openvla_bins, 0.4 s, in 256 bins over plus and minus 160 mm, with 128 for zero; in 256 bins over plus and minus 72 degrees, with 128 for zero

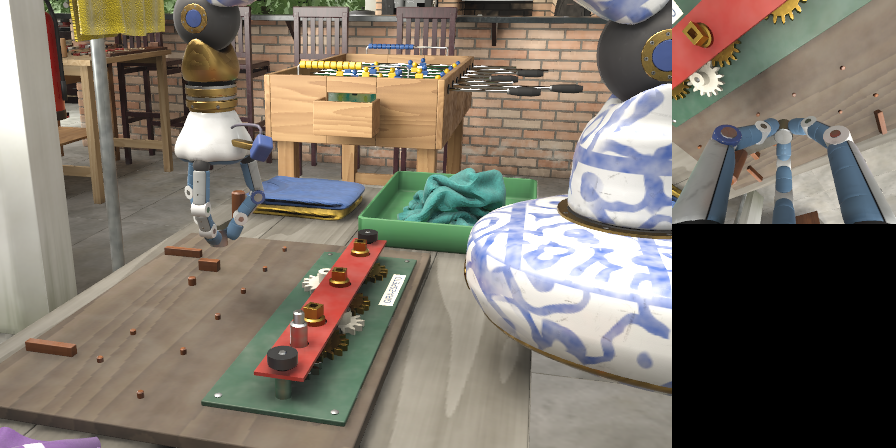R -144 7 880, 0 95 30, -97 8 -25, 16, tips 0 -15 146, 12 7 146, -16 9 146. Base. Camera 397, 0 -95 -30

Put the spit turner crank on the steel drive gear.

168 145 68 128 128 128 1 128 128 128 128 128 128 128 128 128 128 128 128
